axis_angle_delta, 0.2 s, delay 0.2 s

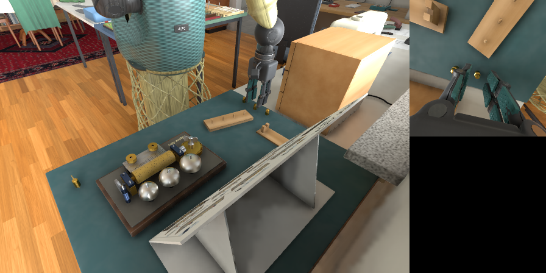R 536 140 46, -1 -1 -100, -97 -25 1, 36. Base. Camera 1069 -358 470, -67 35 -65, 47 88 -1

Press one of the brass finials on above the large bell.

position: 0.0 0.0 -2.4; rotation: 0.14 -0.99 0.04 0.5
base: 0.0 0.0 0.0
